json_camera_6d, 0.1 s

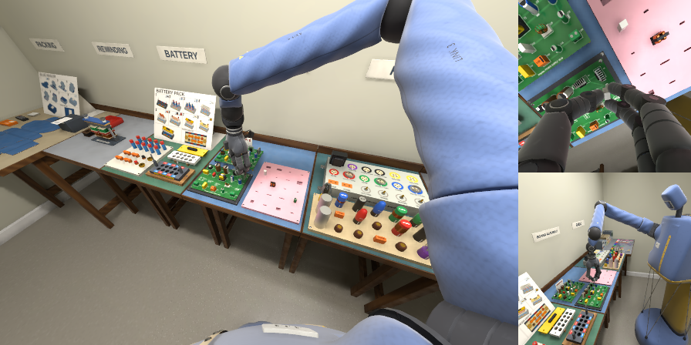R -88 -18 758, 1 73 68, 58 55 -60, 2, tips 0 -12 177, 15 14 178, -15 10 178. Base. Head -7 43. Camera 1423, 0 -73 -69
{"arm": {"position": [-0.088, -0.018, 0.758], "rotation": [0.817, -0.399, 0.416, 0.576, 0.552, -0.602], "gripper": 0.002, "thumb": [0.000, -0.012, 0.177], "index": [0.015, 0.014, 0.178], "middle": [-0.015, 0.010, 0.178]}, "base": [0.000, 0.000, 0.000], "head": [-0.125, 0.750]}

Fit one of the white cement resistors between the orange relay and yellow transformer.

{"arm": {"position": [-0.143, -0.010, 0.753], "rotation": [0.607, -0.543, 0.580, 0.795, 0.413, -0.445], "gripper": 0.000, "thumb": [0.000, -0.009, 0.176], "index": [0.015, 0.011, 0.177], "middle": [-0.015, 0.010, 0.178]}, "base": [0.000, 0.000, 0.001], "head": [-0.123, 0.750]}
